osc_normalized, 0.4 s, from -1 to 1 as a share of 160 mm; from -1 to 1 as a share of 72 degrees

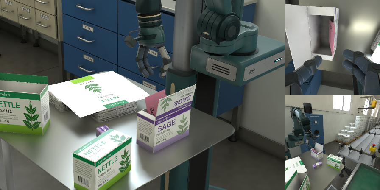R 85 -405 181, 18 2 -98, -98 -9 -18, 31, tips 0 -23 122, 10 22 123, -10 22 123. Camera 870 -1244 666, -63 64 -43, 70 71 3

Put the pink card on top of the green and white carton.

[0.030, -0.009, -0.143, -0.004, -0.001, -0.055, 0.40, 0.000, 0.000, 0.000, 0.000, 0.000, 0.000, 0.000, 0.000, 0.000]
